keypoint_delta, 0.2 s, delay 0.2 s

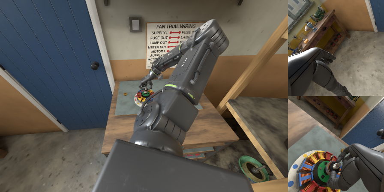R 14 451 547, 5 100 -5, -100 5 3, 14, tips 14 21 90, 14 58 91, 6 38 52, -9 36 47, -18 35 43. L -505 339 -220, 0 100 0, 97 0 -26, 81, tips 13 10 103, 18 -89 104, 3 -90 105, -11 -90 102, -24 -88 86. Base. Head -75 43. Camera 1406, 0 68 73, 100 0 0

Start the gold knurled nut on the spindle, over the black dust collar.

R500490500509499501493500501t499494500i499505500m500498506r500499505l500499502 L500500500500500501500500501 B500500500 E500500
